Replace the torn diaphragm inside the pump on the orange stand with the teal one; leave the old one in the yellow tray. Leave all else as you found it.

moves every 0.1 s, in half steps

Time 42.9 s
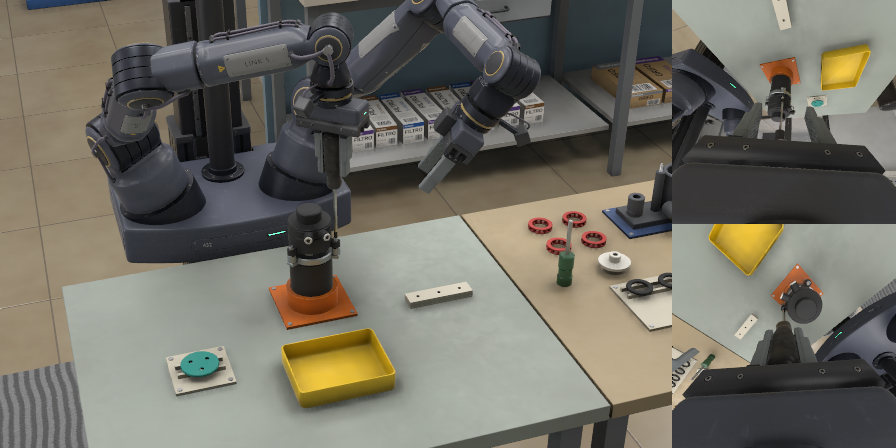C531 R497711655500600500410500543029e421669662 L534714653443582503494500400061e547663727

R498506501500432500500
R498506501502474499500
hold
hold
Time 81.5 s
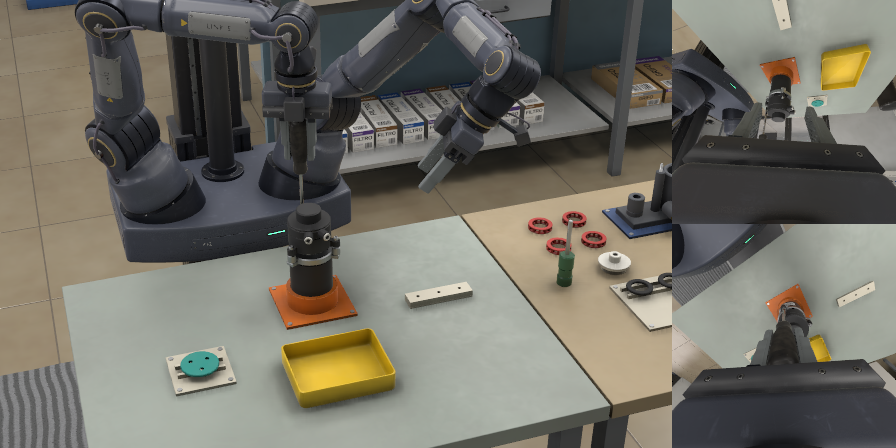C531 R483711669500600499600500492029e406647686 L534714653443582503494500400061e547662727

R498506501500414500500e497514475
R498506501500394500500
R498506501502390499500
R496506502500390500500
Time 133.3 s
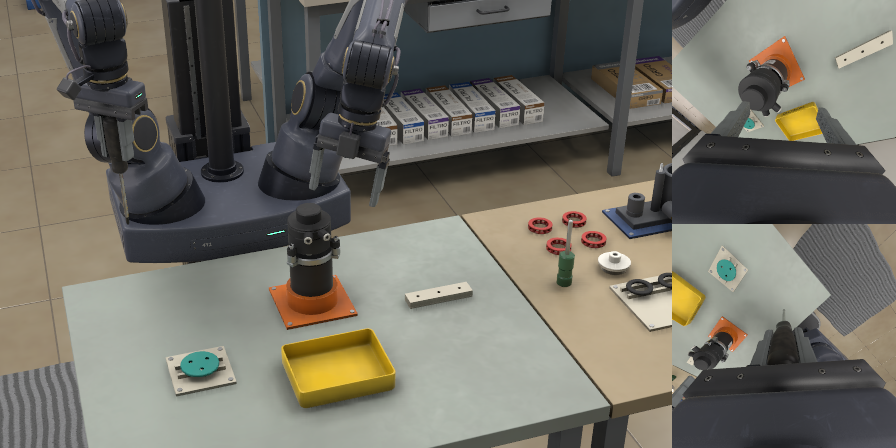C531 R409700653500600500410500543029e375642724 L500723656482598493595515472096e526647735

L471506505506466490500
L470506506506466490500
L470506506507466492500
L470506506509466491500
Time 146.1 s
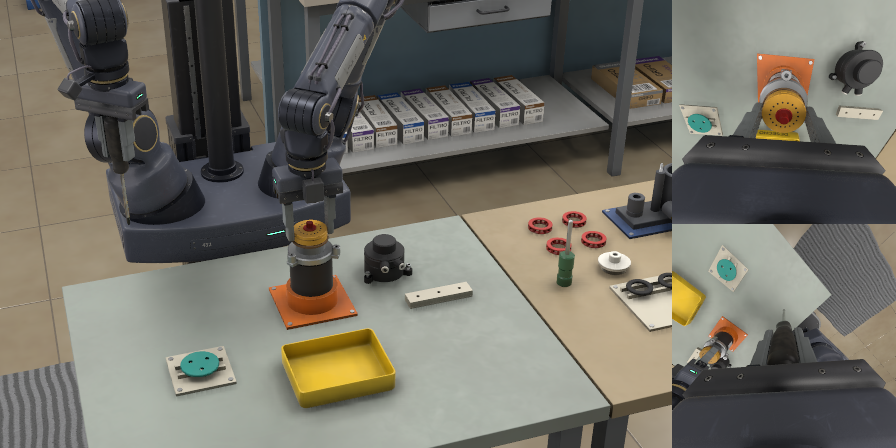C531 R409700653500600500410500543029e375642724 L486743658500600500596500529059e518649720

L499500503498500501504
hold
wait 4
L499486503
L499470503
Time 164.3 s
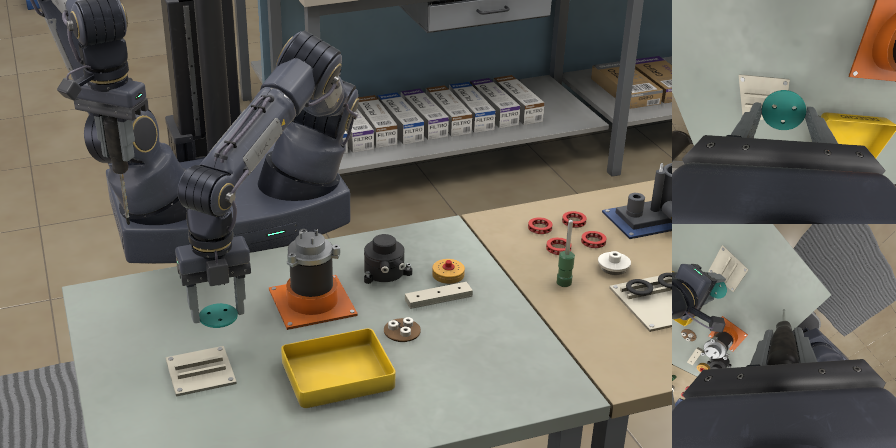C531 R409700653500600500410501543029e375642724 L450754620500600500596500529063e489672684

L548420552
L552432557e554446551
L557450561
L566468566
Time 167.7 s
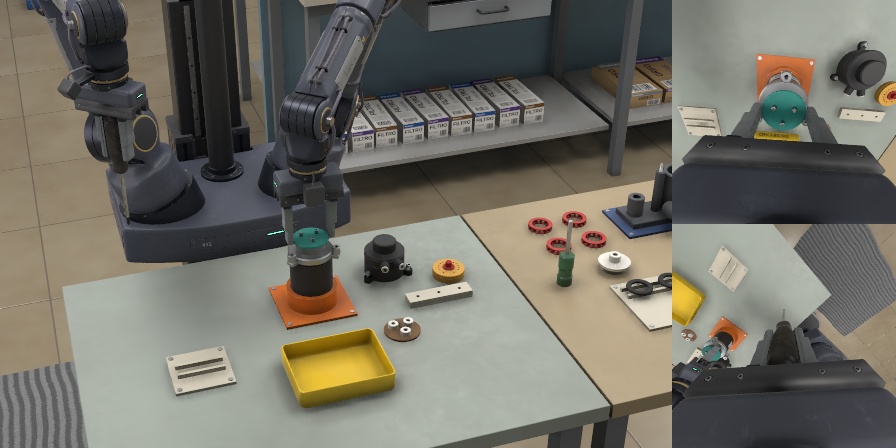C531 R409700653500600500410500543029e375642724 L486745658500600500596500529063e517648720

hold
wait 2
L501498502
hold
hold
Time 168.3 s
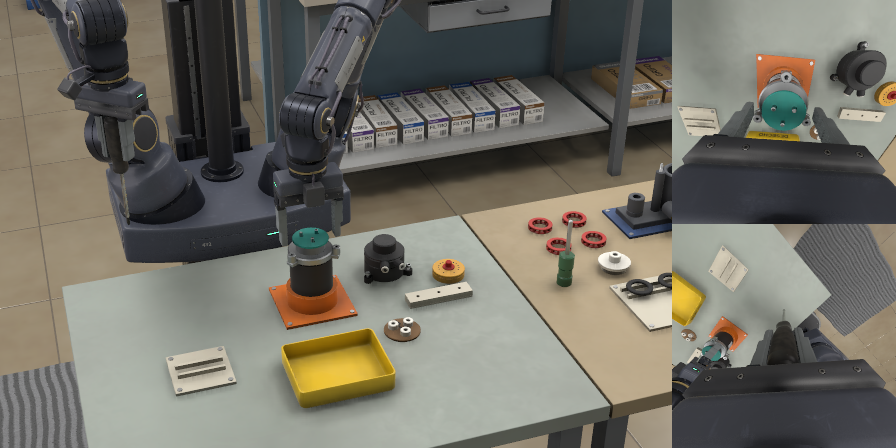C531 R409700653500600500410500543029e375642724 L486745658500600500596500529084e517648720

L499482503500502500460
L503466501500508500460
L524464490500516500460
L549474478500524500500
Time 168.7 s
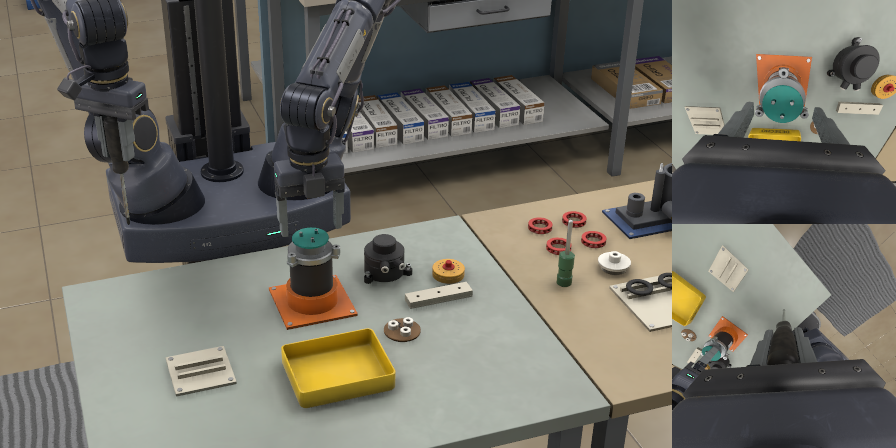C531 R409700653500600500410501543029e375642724 L488739657500600500597500523084e518648722

L573484467500532500500
L586494462500534500500
L590500460500532500460
L590504460499534498463
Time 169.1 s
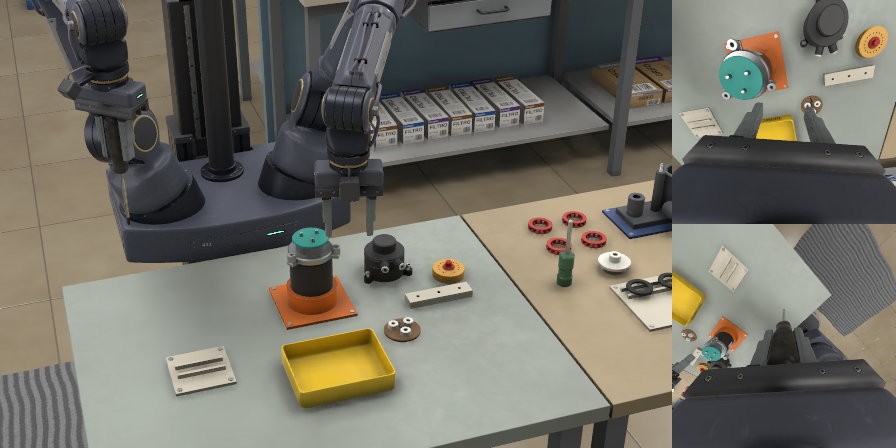C531 R409700653500600500410501543029e375642724 L506737649499600501600501499051e523651720

L580514463497534499500
L571528467497534499500
L555546475500534500500
L544562481500534500500
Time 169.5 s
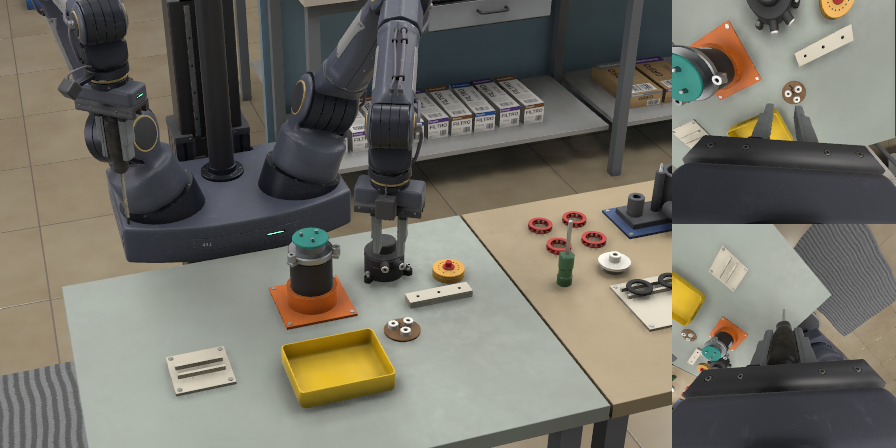C531 R409700653500600500410501543029e375642724 L520742642500600500597500476029e529656714

L530578488499534498500
L521588492499534498500
L515588495499530498500
L513578496498526501500
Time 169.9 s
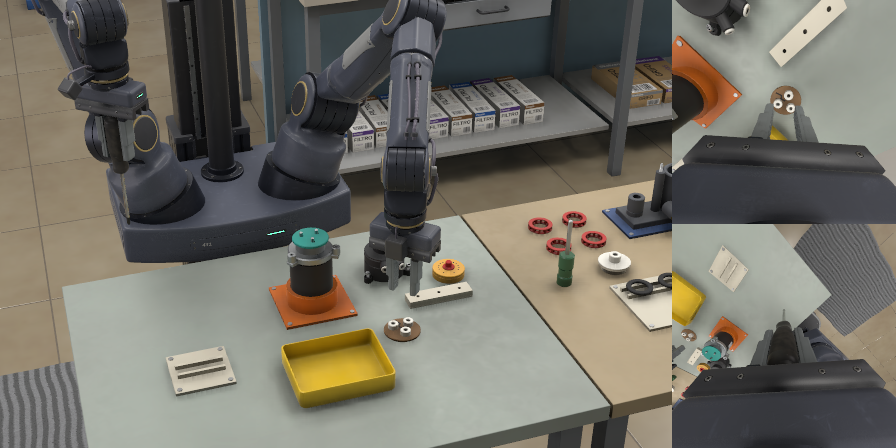C531 R409700653500600500410500543029e375642724 L526762639500600501587500450029e534664706

L510560497498522501500
L506538499499514498500
L501518502499506498500
hold
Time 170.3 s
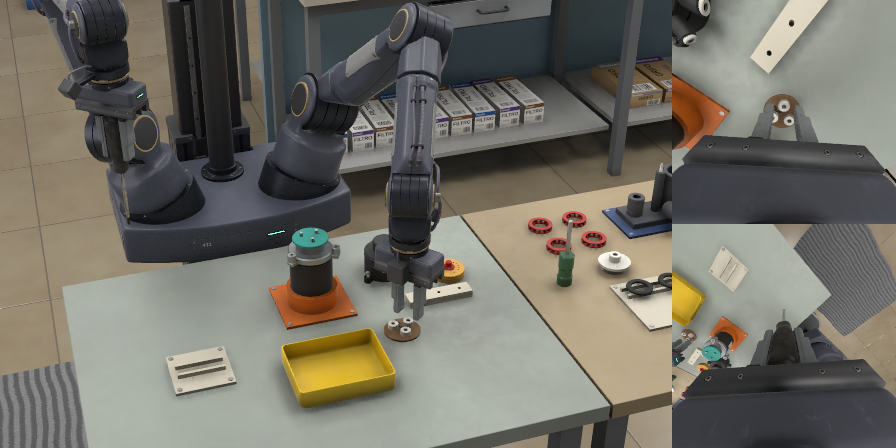C531 R409700653500600500410500543029e375642724 L528772638500600500581500441029e536669702

hold
hold
L500510500
L500522500
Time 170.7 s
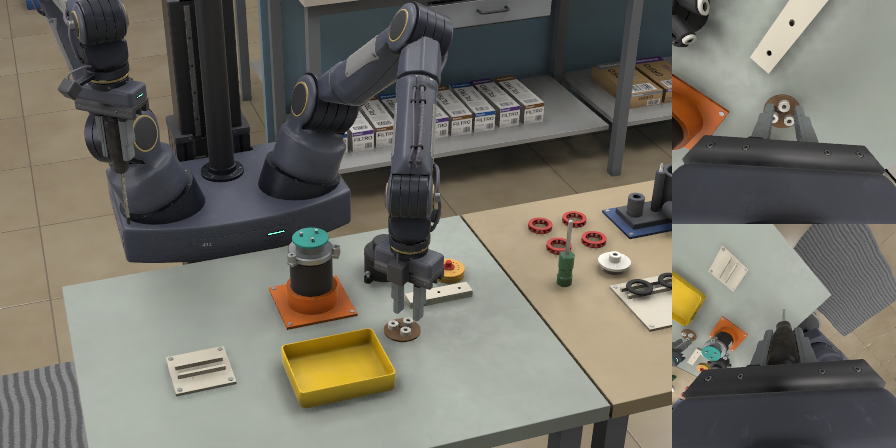C531 R409700653500600500410500543029e375642724 L528773638500600500581500441029e536669702

L501524502
L499518503
L499510503
hold
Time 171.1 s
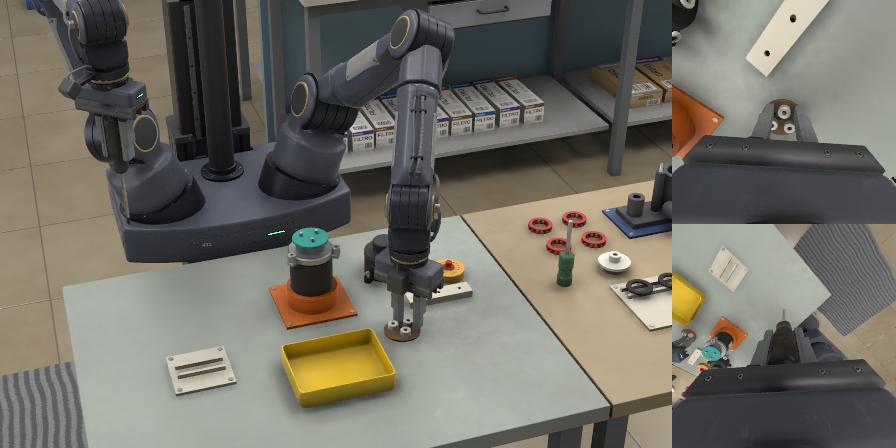C531 R409700653500600500410500543029e375642724 L528777638500600500581500441029e536671700

hold
L501498502500500500484
hold
hold
hold
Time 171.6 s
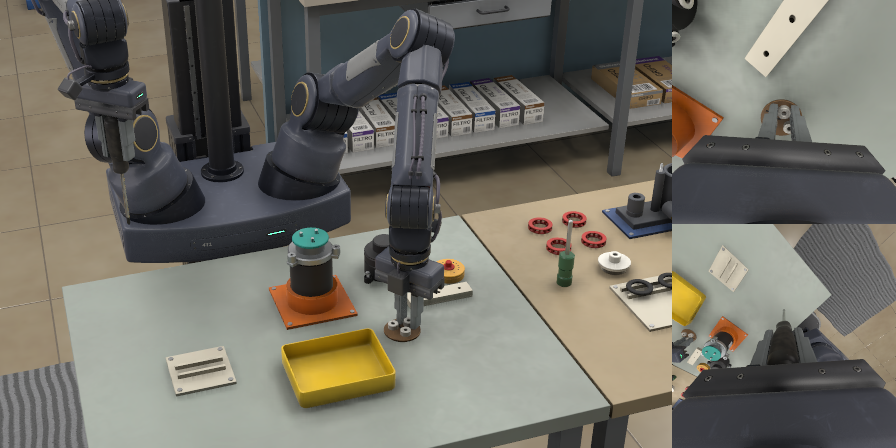C531 R409700653500600500410500543029e375642724 L528777638500600500581500441017e536671700

hold
hold
L499498503500500500495
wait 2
L498482501
L496460502
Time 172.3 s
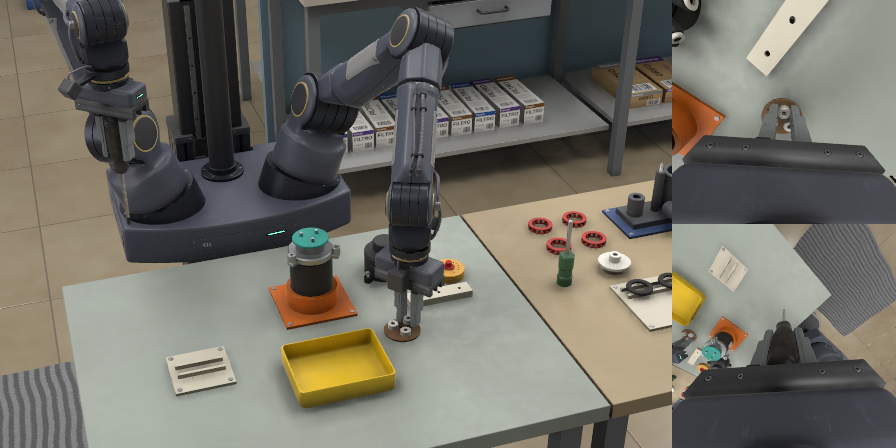C531 R409700653500600500410500543029e375642724 L528774638500600500581500441017e536670701

L492436506
L488420508
L485408510
L485404510
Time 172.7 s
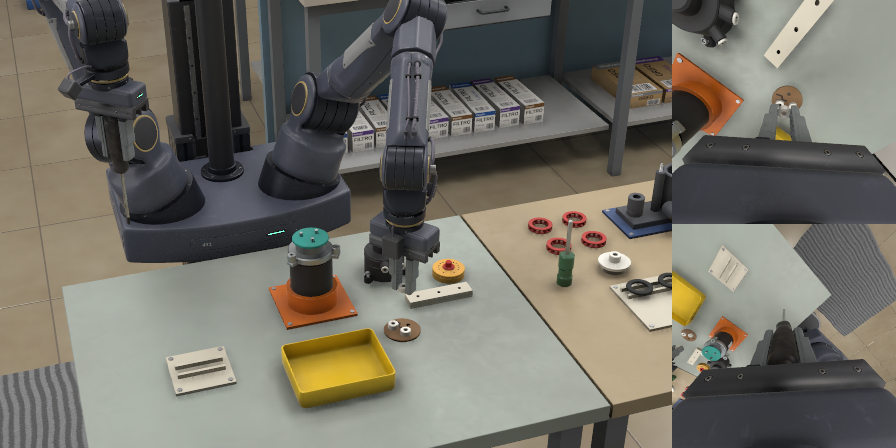C531 R409700653500600500410500543029e375642724 L525757640500600500581500441017e534663708

L480406514e492470538
L473418518
L463434525
L449450532
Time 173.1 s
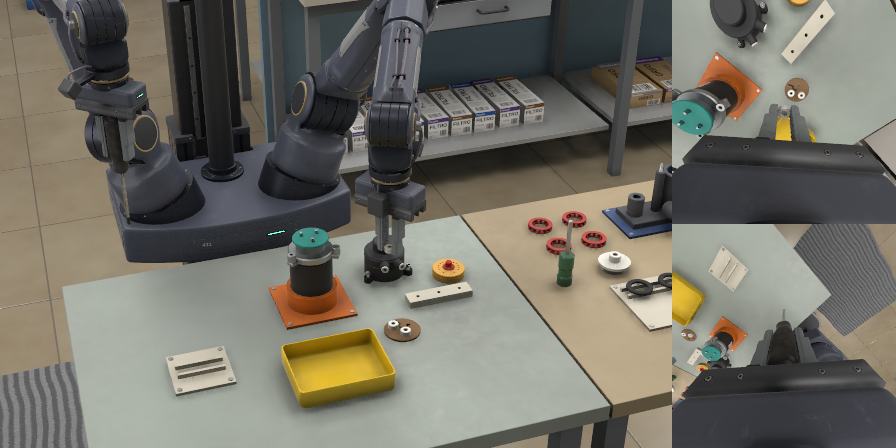C531 R409700653500600500410500543029e375642724 L519741644500600500581500441017e531656716

L434468539
L425484543
L419494549
L416500550501502502500
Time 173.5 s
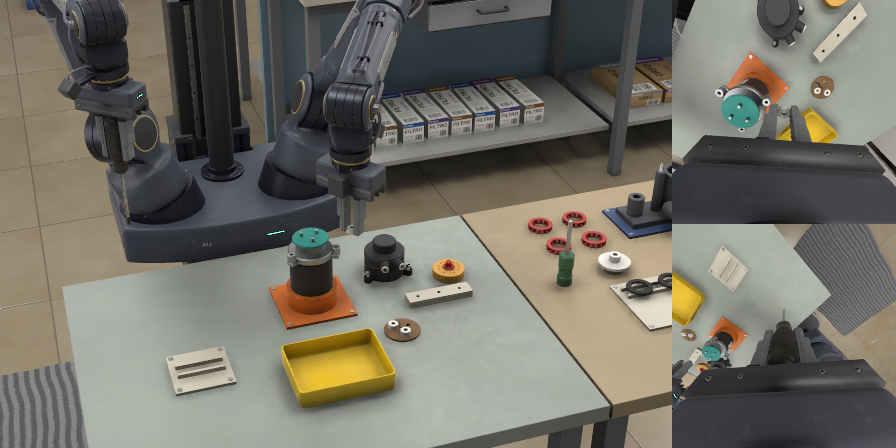C531 R409700653500600500410500543029e375642724 L504737652501600500581500441017e526651722

L421502548
L430502543
L452506530
L475512517
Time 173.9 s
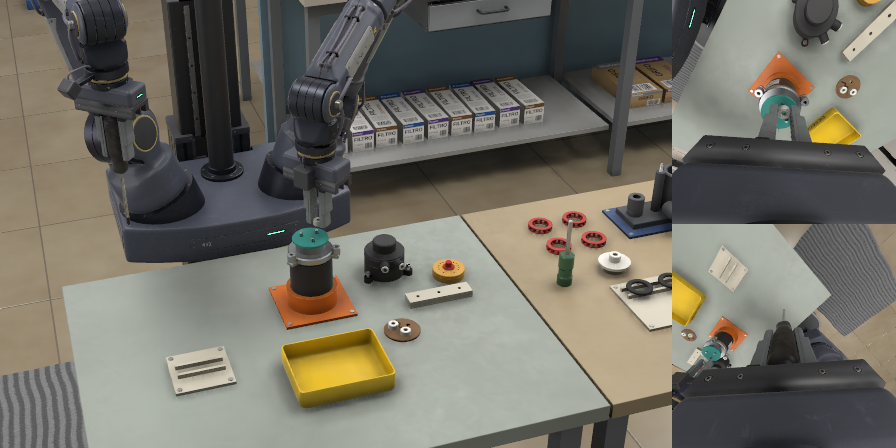C531 R409700653500600500410500543029e375642724 L489739661500600500580500440017e523649724

L492510506
hold
hold
hold
L501500502
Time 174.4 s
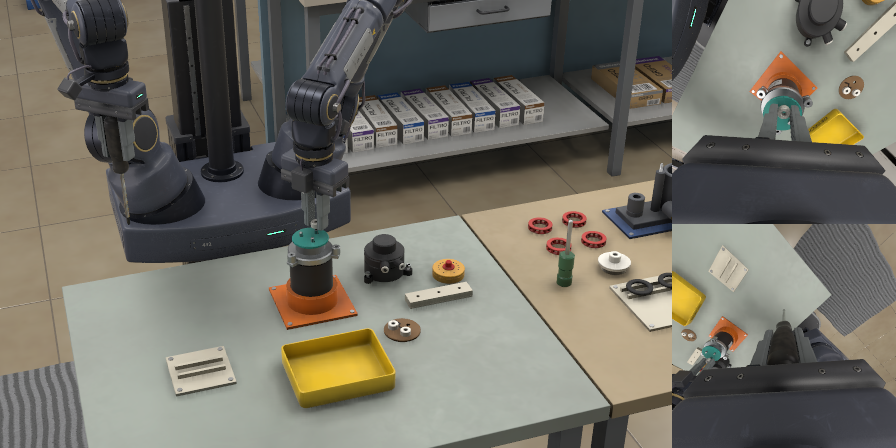C531 R409700653500600500410500543029e375642724 L489740661500600500580501440017e523649724

L500502500
L500506500
L501506502
L499508503
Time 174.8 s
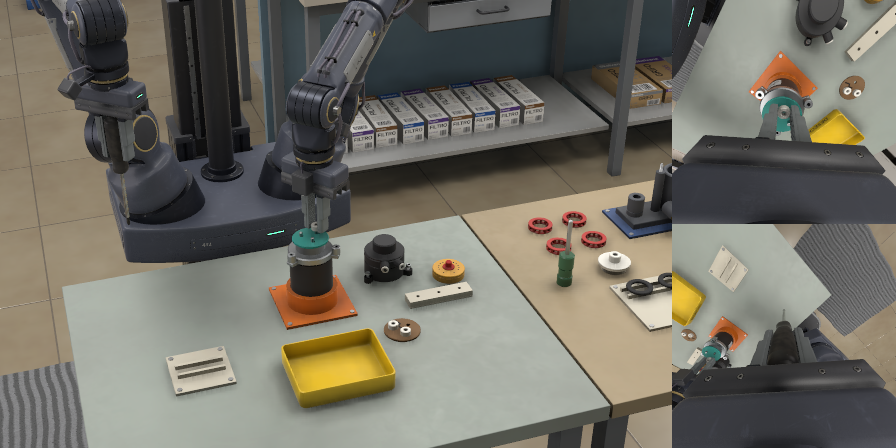C531 R409700653500600500410500543029e375642724 L489741661500600500580501440017e523649723

L499508503
L499508503
L501508502
L501506502
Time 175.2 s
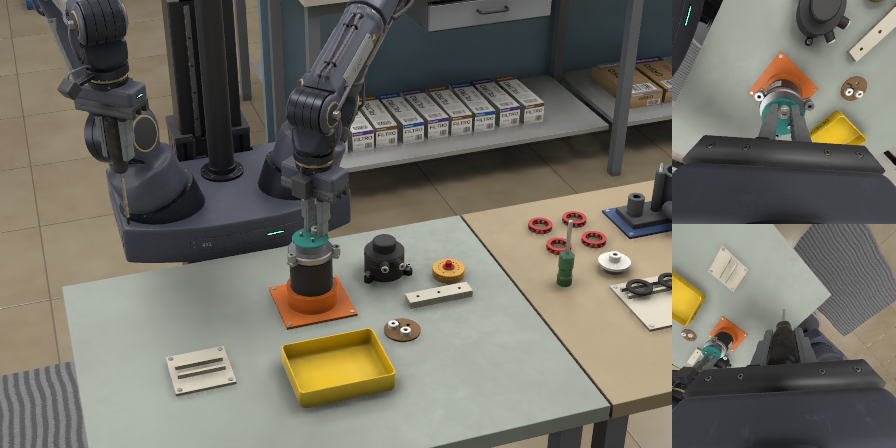C531 R409700653500600500410500543029e375642724 L489743661500600501580501440017e523650722

hold
hold
L501500502500500500512
hold
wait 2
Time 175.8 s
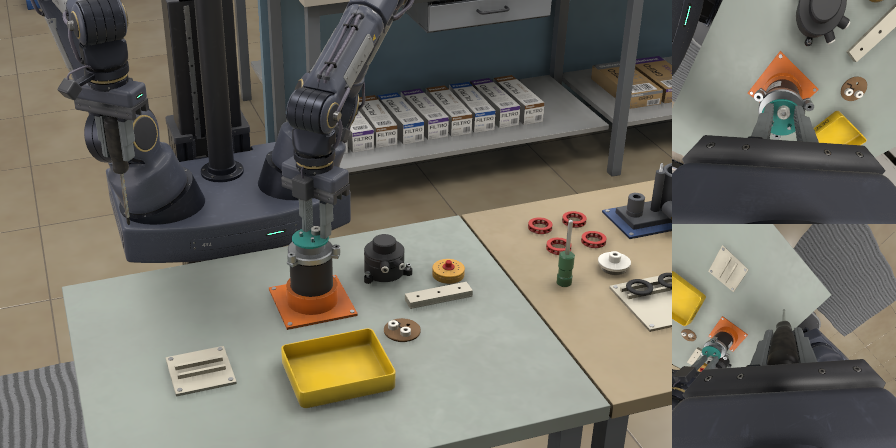C531 R409700653500600500410500543029e375642724 L489743661500600501580501440029e523650722

L499500503
hold
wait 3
L501480502500498500500
L504464498500494500500
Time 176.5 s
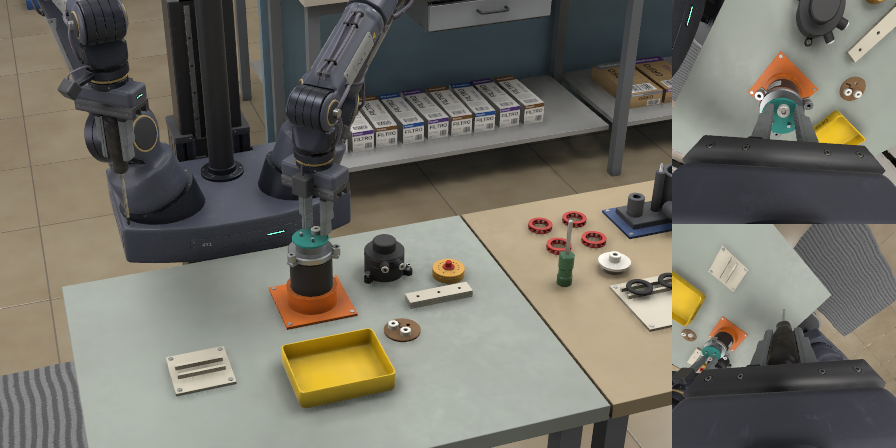C531 R409700653500600500410500543029e375642724 L489741661500600501581501441029e523649723

L522466485497484499500
L546478466499474498500
L566490452500468500500
L576498442500466500500
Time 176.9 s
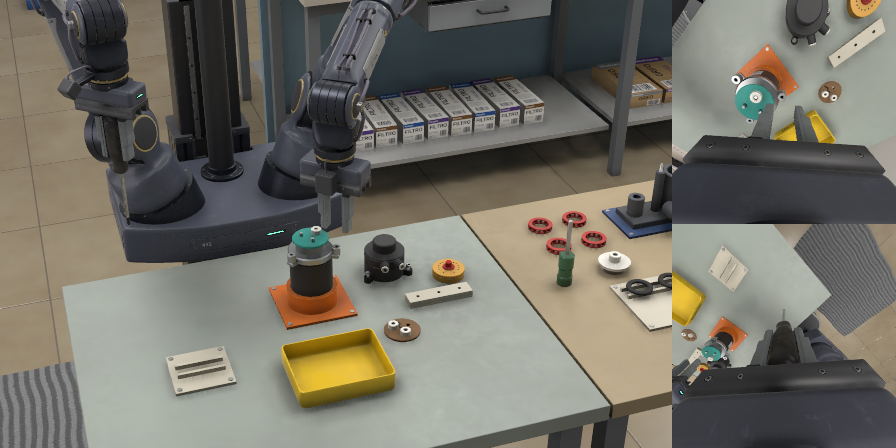C531 R409700653500600500410500543029e374642724 L500737652500600500591500458029e524650722

L578500442500466500500
L578504442500466500500
L567516450500466500500
L560532455499464498500
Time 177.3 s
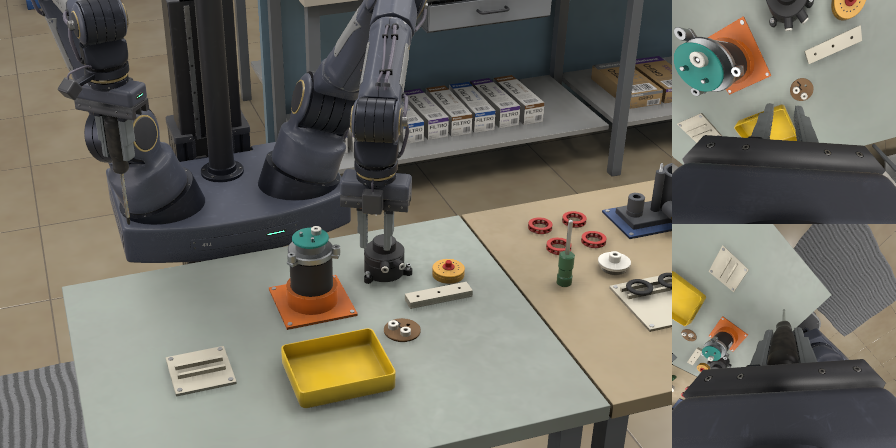C531 R409700653500600500410500543029e375642724 L516740640500600501599501483029e526655714

L547550464499466498500
L536564473497468499500
L528580480498466501500
L522590485500466500500
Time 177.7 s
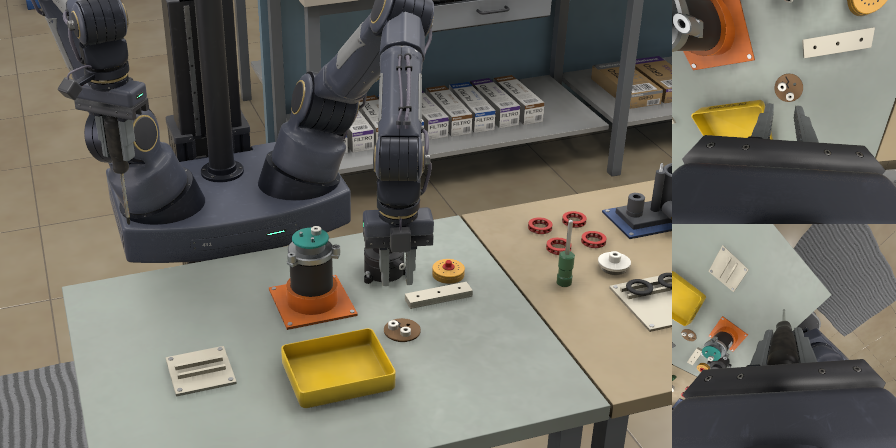C531 R409700653500600500410500543029e375642724 L523755634499600500600501508029e528661705

L516588488500468500500
L513578491497472499500
L511558495497480499500
L507536496500488500500
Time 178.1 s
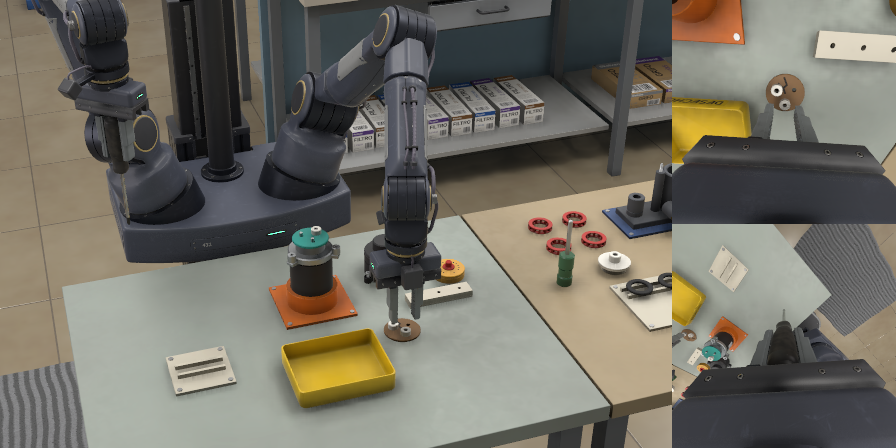C531 R409700653500600500410500543029e375642724 L526770632500600500596500526029e528668698

L504518498500492500500e508514489
hold
hold
hold
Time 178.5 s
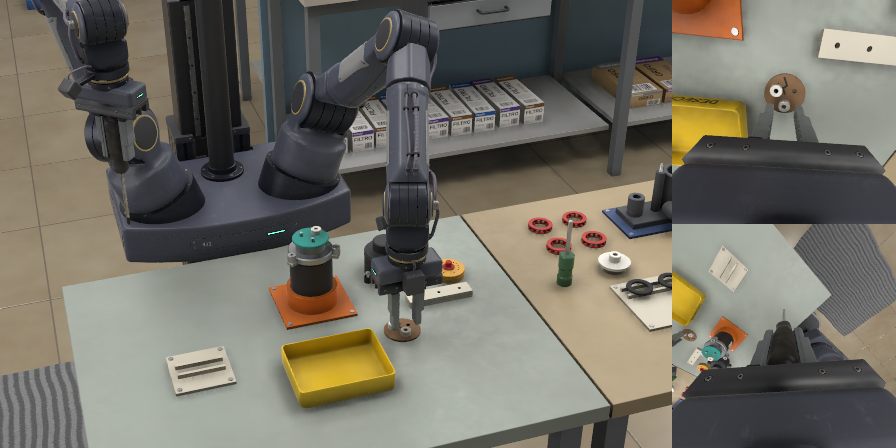C531 R409700653500600500410500543029e375641724 L526772631500600500596500529029e529670697

L499510503
L499522503
L501524502
L501518502
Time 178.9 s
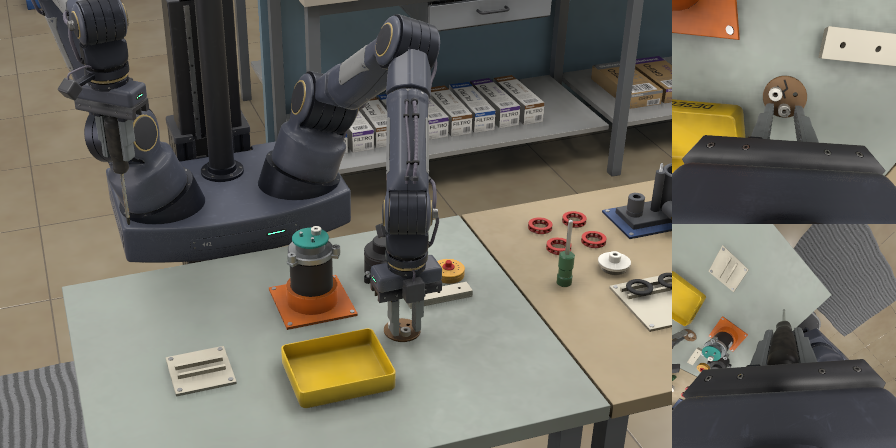C531 R409700653500600500410500543029e375641724 L526776631500600500596500529029e530671695

hold
L499502503
hold
hold
L499498503500500500484
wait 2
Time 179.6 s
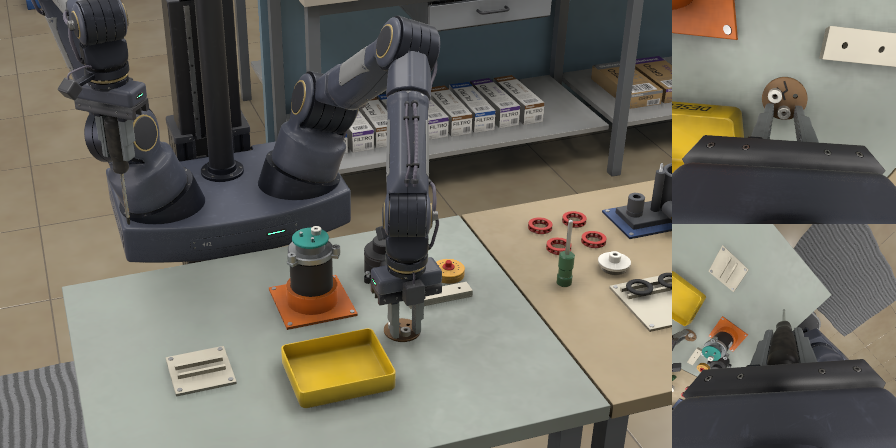C531 R409700653500600500410500543029e375641724 L526777632500600500596500529027e530672695

hold
hold
hold
L500500500500500500494
hold
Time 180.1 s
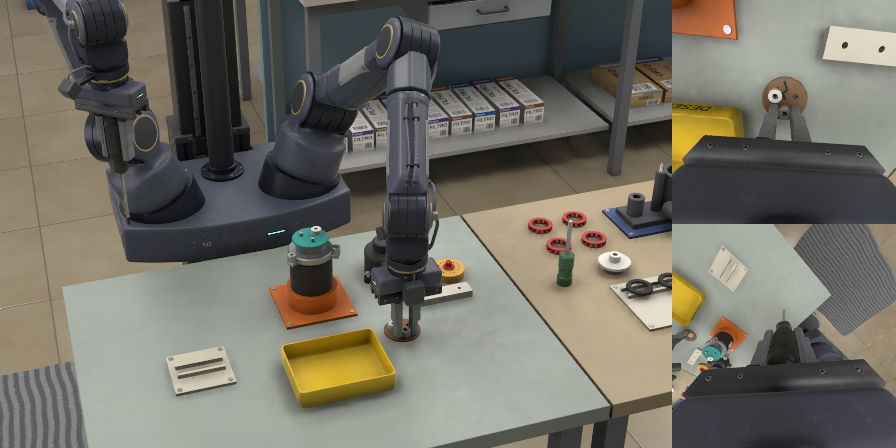C531 R409700653500600500410500543029e375641724 L526777631500600500596500529017e530672695

hold
L497478504
L495454504
L488426508
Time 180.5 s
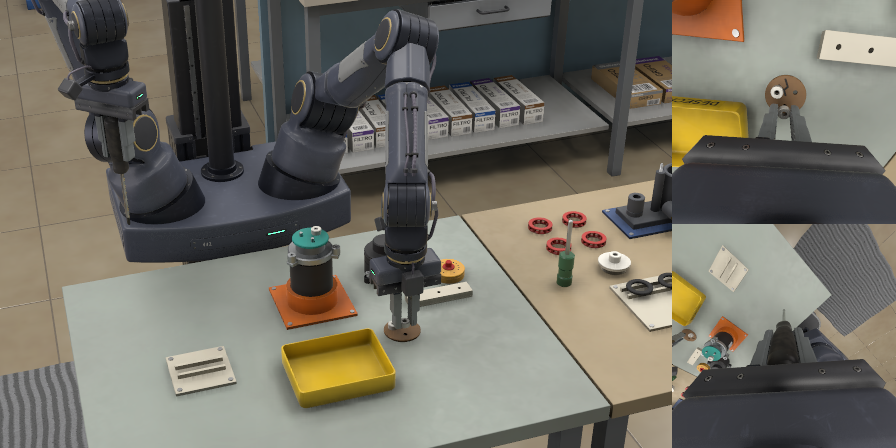C531 R409700653500600500410500543029e375641724 L526770632500600500596500529017e529669697

L484408512
L480394514
L477392516
L469406518
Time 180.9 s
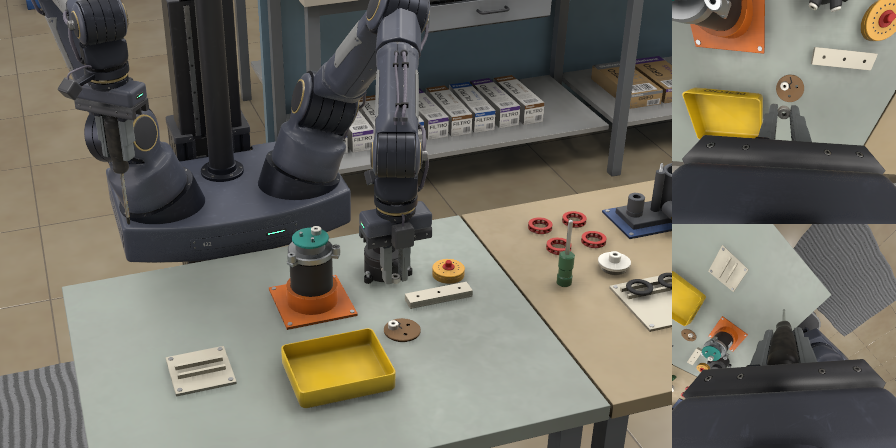C531 R409700653500600500410500543029e375641724 L521748635500600500596500529017e526660706

L459420525
L443442534
L430462543
L417482549500502500500
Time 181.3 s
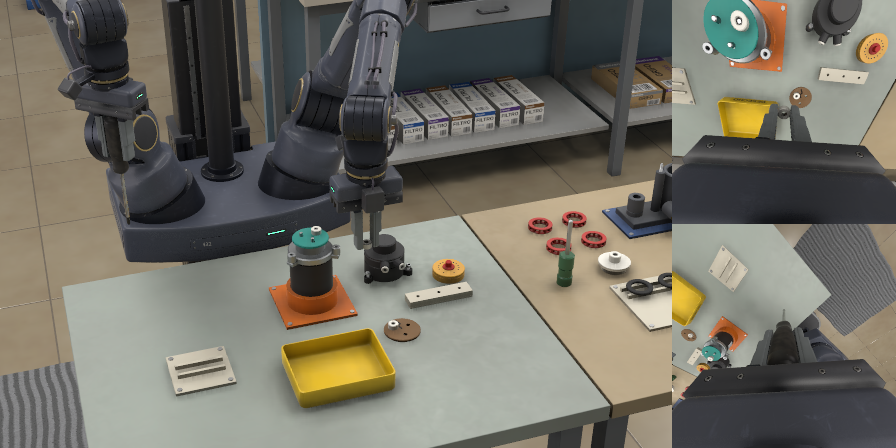C531 R409700653500600500410500543029e375641724 L508737642500600500596500529017e522653714

L408496554
L410502553
L417504549
L443508534
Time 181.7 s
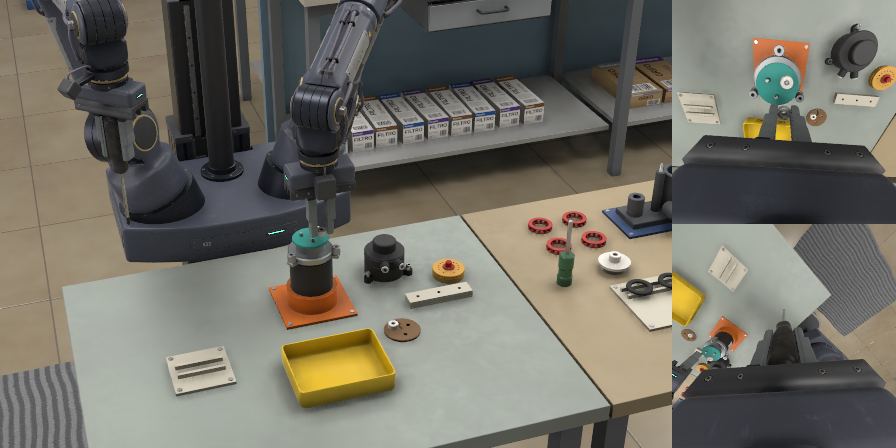C531 R409700653500600500410500543029e375641724 L491738652500600500596500528017e517648719

L469514519
L488510508
hold
hold
hold
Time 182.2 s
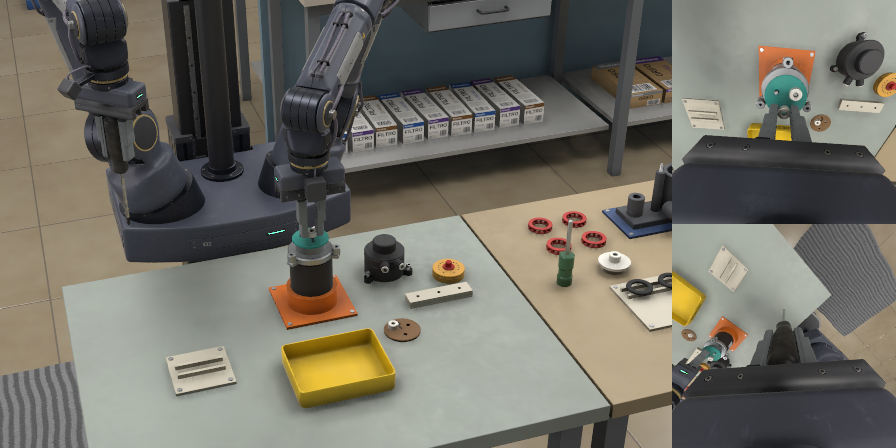C531 R409700653500600500410500543029e375641724 L487740654500600500596500528017e516648719

L502500504
L502502504
L501504502
L501506502
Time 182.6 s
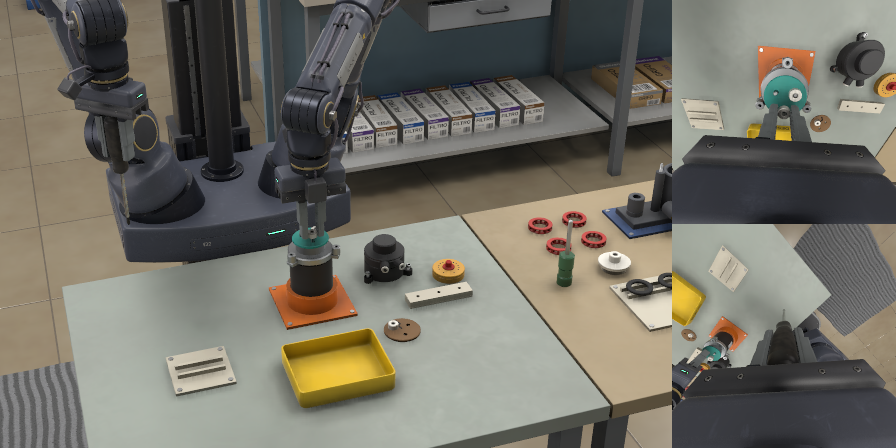C531 R409700653500600500410500543029e375641724 L487741654500600500596500528017e516648719

L501508502
L501508502
L501508502
L501508502
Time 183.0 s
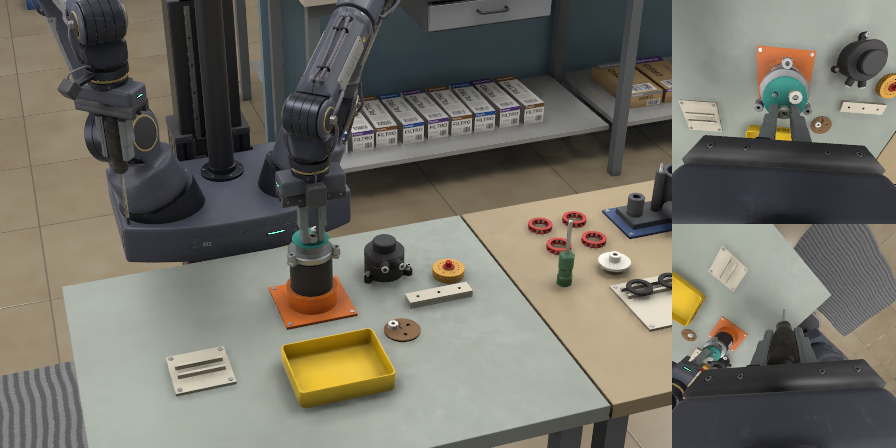C531 R409700653500600500410500543029e375641724 L487743654500600500596500528017e516649718

L499506503
hold
hold
L501498502
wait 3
L501498502500500500512
hold
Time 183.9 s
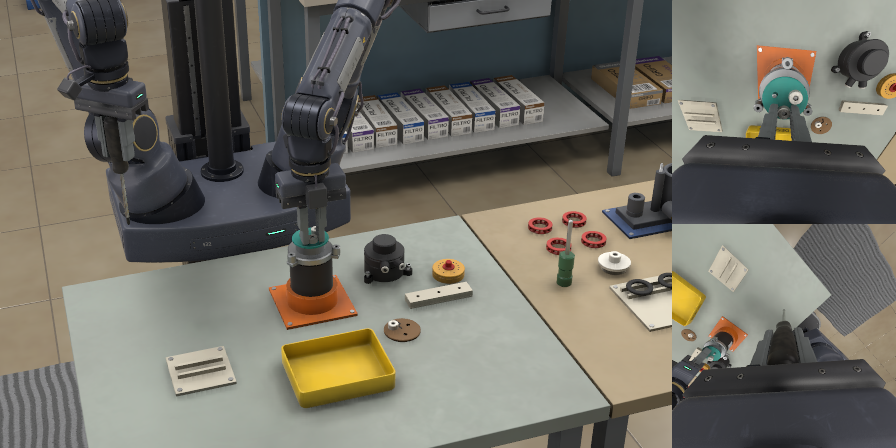C531 R409700653500600500410500543029e375641724 L487743654500600500596500528017e516649718

hold
hold
L499500503
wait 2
L499482503500498500500
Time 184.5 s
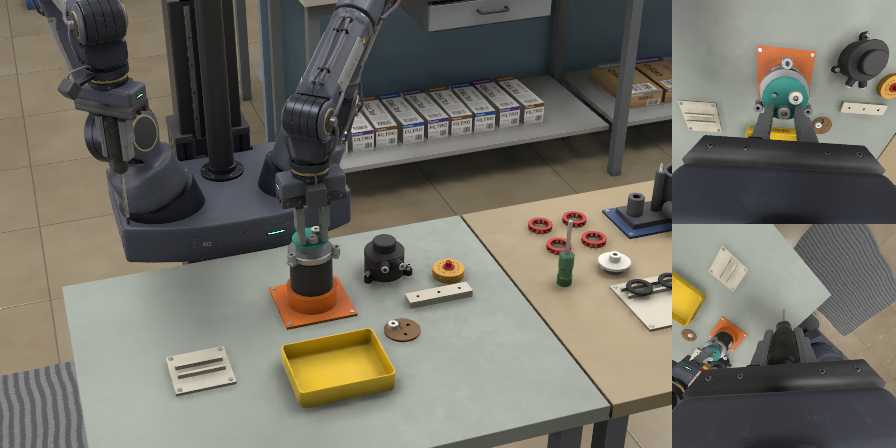C531 R409700653500600500410500543029e375641724 L487743654500600500596500528029e516649718

L504466500500494500500
L523468489500484500500
L548478476500474500500
L570490466500468500500
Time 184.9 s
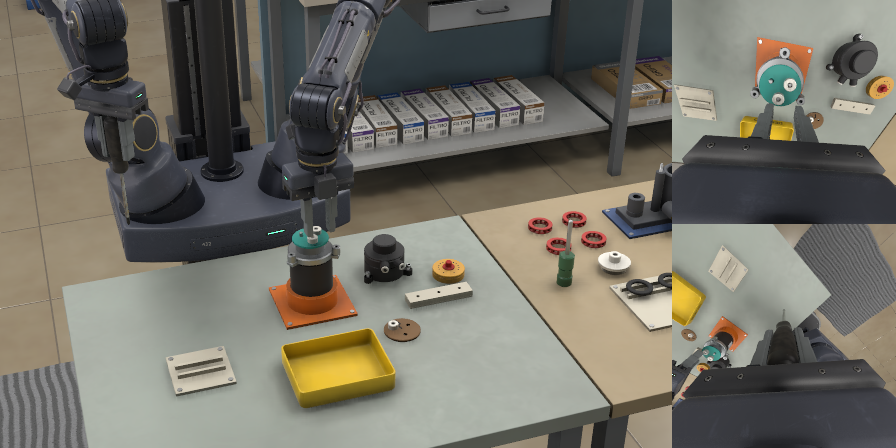C531 R409700653500600500410501543029e375641724 L492737651500600500592500539029e517648719

L583496459500466500500
L584502459500466500500
L581506460499466498500
L568518467499466498500
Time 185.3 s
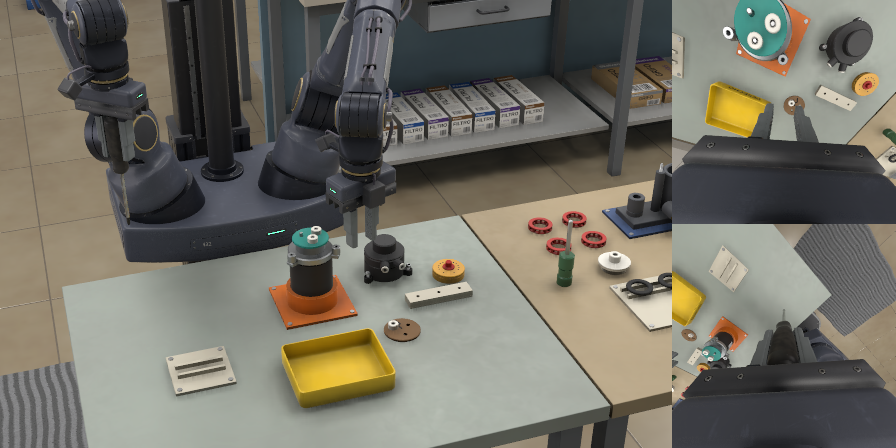C531 R409700653500600500410500543029e375641724 L510738642500600500579500561029e520651715

L557530472500466500500
L543550479498466501500
L529566486497466499500
L514580493499466498500
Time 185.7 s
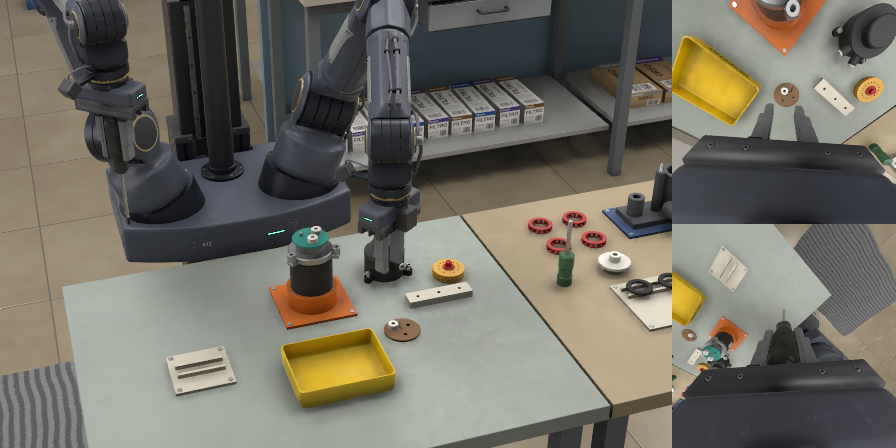C531 R409700653500600500410500543029e375641724 L520748637500600500561500579029e521656708

L508590498500466500500
L503586501500468500500
L503574501500472500500
L501554502497480499500
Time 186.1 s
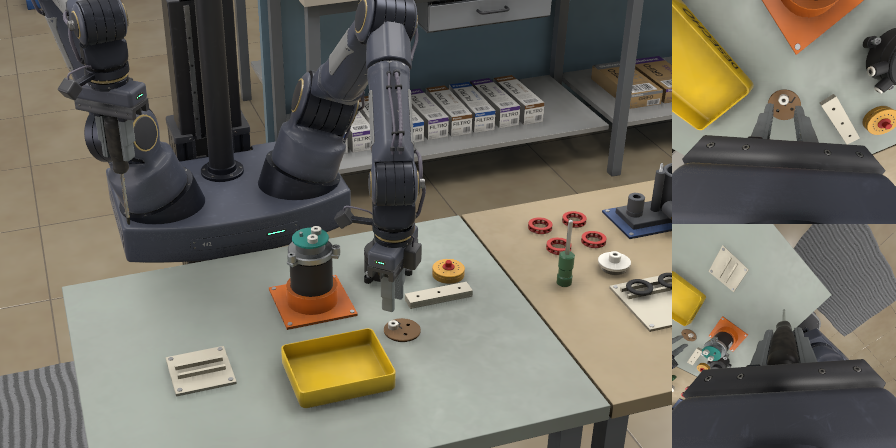C531 R409700653500600500410500543029e375641724 L521766636500600501541499591029e521662700

L501538502497486499500
L498518501
L498504501500498500500
L501498502
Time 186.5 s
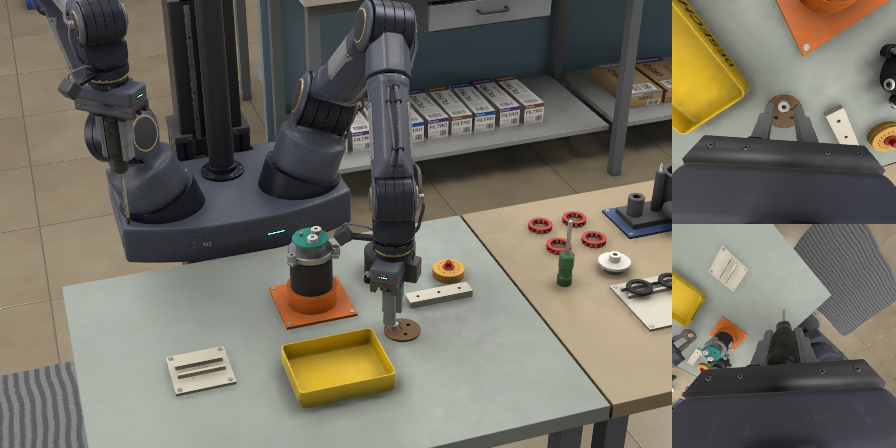C531 R409700653500600500410500543029e375641724 L521772636500600500535500594029e520664697

hold
L501500502
L498510501
L499520503
L501524502
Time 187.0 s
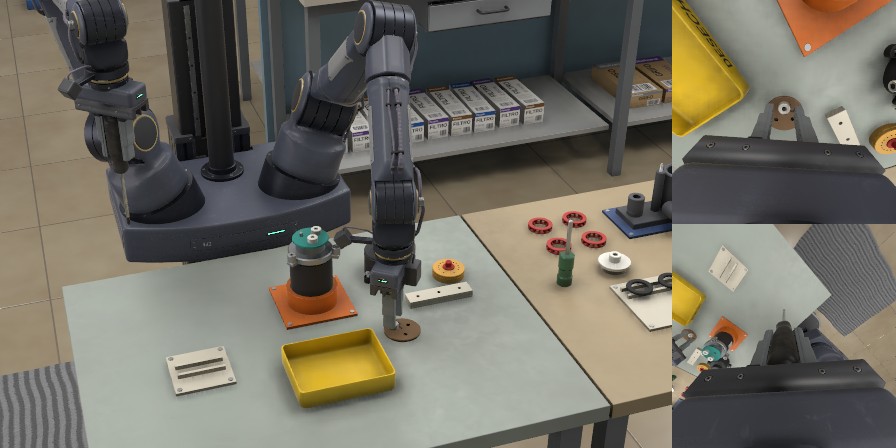C531 R409700653500600500410500543029e375641724 L521774636500600500535500594029e520665696

L501520502
hold
hold
hold
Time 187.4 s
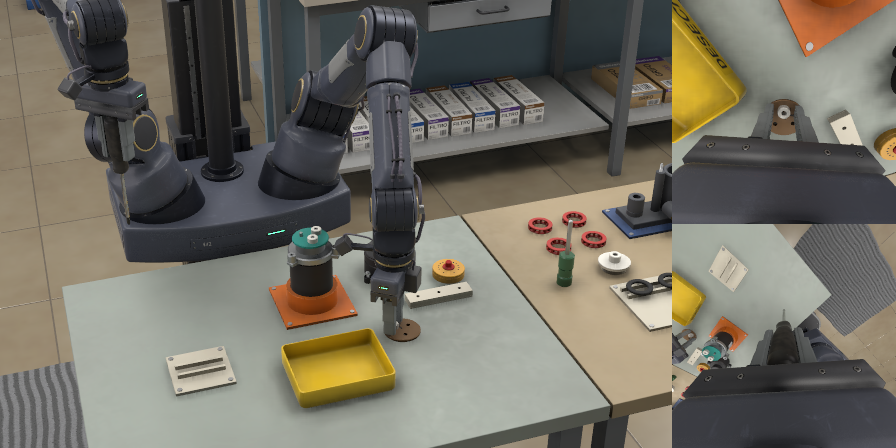C531 R409700653500600500410500543029e375641724 L521777636500600500535500594029e520666695

L501500502500500500483
hold
hold
hold
hold
